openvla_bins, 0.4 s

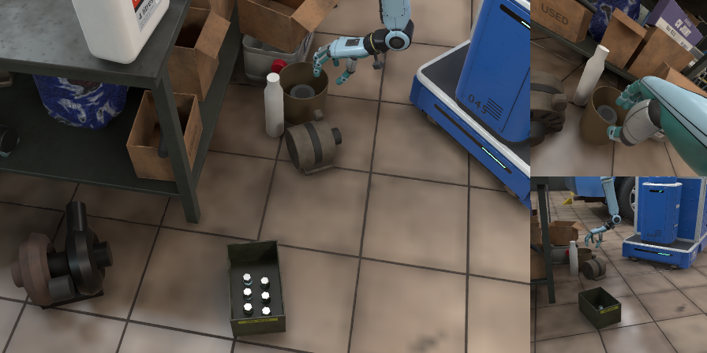R 207 -309 1948, -22 56 80, -92 -39 1, 52, tips 18 32 148, 25 102 150, 5 102 149, -15 107 145, -28 57 127. Camera 1604, -4 -57 -82

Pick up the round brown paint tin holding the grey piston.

130 147 157 128 128 128 118 128 128 128 128 128 128 128 128 128 128 128 128 129 125 126
